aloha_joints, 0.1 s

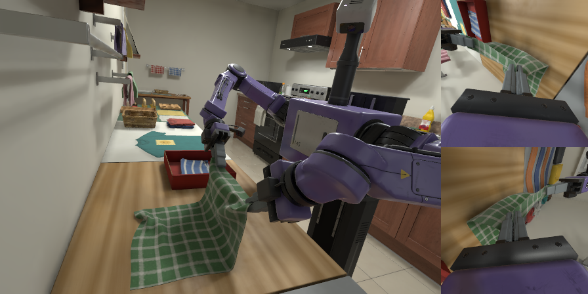R joints 126 33 52 111 -7 -24 20, 472 47 148, 9 81 -58, -15 58 80, 6. L joints 126 83 57 110 -24 -78 36, 470 266 151, 14 -71 -69, 12 71 -70, 5. Torso joints 647. Base. Camera 690 623 393, -33 -90 -30, -94 31 11
[2.203, 1.453, 0.996, 1.918, -0.413, -1.357, 0.620, 0.05, 2.191, 0.579, 0.905, 1.941, -0.115, -0.425, 0.342, 0.07, 0.647, 0.000, 0.000, 0.000]

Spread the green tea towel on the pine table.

[2.196, 1.542, 0.967, 2.007, -0.458, -1.384, 0.665, 0.00, 2.216, 0.571, 0.852, 2.038, -0.132, -0.347, 0.354, 0.05, 0.647, 0.000, 0.000, 0.000]
